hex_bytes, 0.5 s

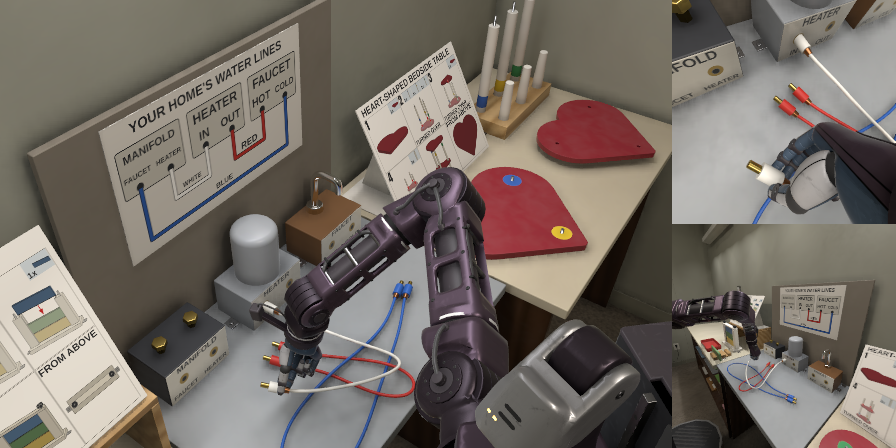R -88 988 724, -31 78 -55, 15 61 78, 11, tips 11 27 104, 19 51 106, 5 50 105, -9 36 47, -18 35 43. Base. Camera 1056, 0 65 76, 100 0 0

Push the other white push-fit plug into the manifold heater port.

9C38627FB9B3A5DB4DFFF800800800800800800800800800800800800800800800800800800
